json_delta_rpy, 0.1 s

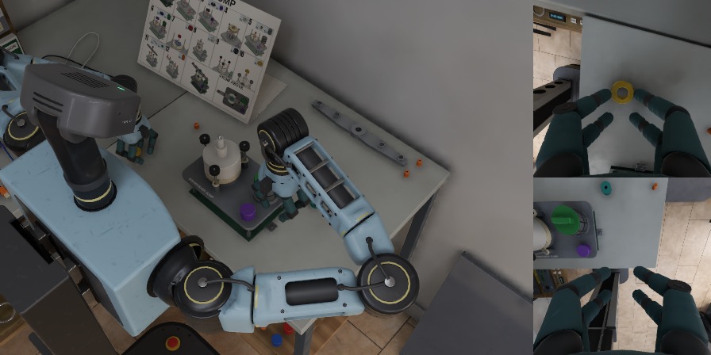R 343 -145 260, 0 0 -100, -1 -100 0, 29, tips 18 -22 131, 19 23 131, -19 23 131, -19 -23 131. L 328 342 27, 0 0 -100, 98 20 0, 28, tips 19 22 131, 19 -22 131, -19 -20 130, -19 18 130. Base. Camera -145 -567 1230, 43 41 -81, 68 -73 0

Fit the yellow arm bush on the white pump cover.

{"left": {"position": {"x": 1.7, "y": -9.4, "z": 15.8}, "rotation": {"roll": 0.0, "pitch": 0.0, "yaw": -1.6}, "grip": 0.12}}
